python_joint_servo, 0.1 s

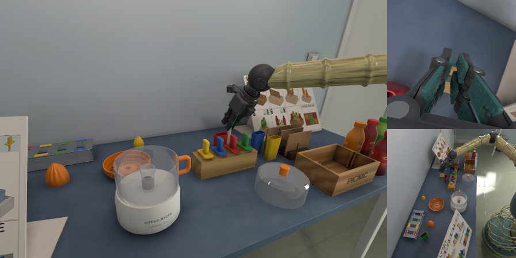R joints 108 53 66 94 81 53 38, 916 -331 99, 53 8 -84, 15 -99 0, 9. Torso joints 549. Base. Camera 291 127 382, 83 -40 -38, -42 -91 3
arm.servo_j([1.891, 0.921, 1.153, 1.647, 1.411, 0.920, 0.658])
arm.gripper.move(0.009)
torso.move(0.549)
base.move(0.000, 0.000, 0.000)

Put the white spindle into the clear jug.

arm.servo_j([1.896, 0.921, 1.154, 1.647, 1.415, 0.926, 0.656])
arm.gripper.move(0.000)
